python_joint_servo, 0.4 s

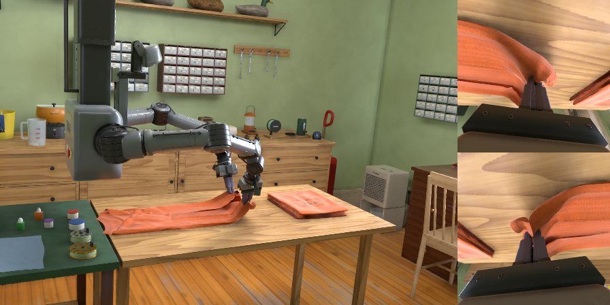R joints 100 20 -118 68 -45 29 57, 643 -73 87, 9 44 -90, -99 -1 -10, 8. L joints 98 22 -114 68 -48 27 55, 642 83 87, 9 -44 -90, 100 1 10, 4. Torso joints 337. Base. Camera -272 -1769 692, 42 88 -20, 90 -42 7
right.servo_j([1.739, 0.351, -2.053, 1.178, -0.779, 0.506, 0.992])
right.gripper.move(0.008)
left.servo_j([1.712, 0.382, -1.988, 1.182, -0.841, 0.471, 0.956])
left.gripper.move(0.004)
torso.move(0.337)
base.move(0.000, 0.000, 0.000)

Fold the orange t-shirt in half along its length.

right.servo_j([1.825, 0.447, -2.027, 1.383, -0.775, 0.393, 1.048])
right.gripper.move(0.007)
left.servo_j([1.792, 0.484, -1.959, 1.397, -0.831, 0.351, 1.021])
left.gripper.move(0.006)
torso.move(0.339)
